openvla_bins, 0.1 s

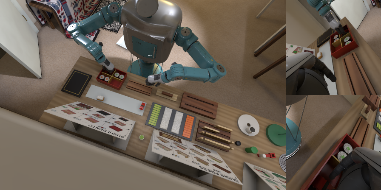R -259 -183 1062, -34 25 91, 85 50 19, 14, tips 15 26 125, 15 67 125, 6 43 72. L 61 -65 933, -6 38 92, 100 8 4, 23, tips 15 -21 124, 15 -74 125, 6 -43 74. Base. Camera 969, 7 -38 -92

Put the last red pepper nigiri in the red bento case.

127 125 123 128 128 128 41 128 128 128 128 128 128 128 128 129 128 128 128 128 128 128 60 128 128 128 128 128 128 128 128 128 128 128 128
